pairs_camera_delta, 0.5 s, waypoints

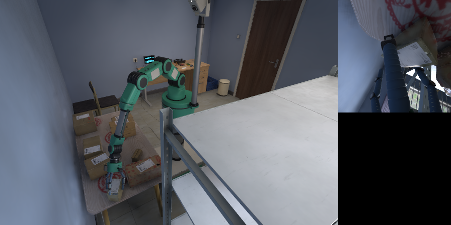R -395 554 1207, -2 100 -8, 3 8 100, 115. Camera 1190, 0 -85 -53

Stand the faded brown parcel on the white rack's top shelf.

position x=+0 y=+0 z=+0 grip=-20
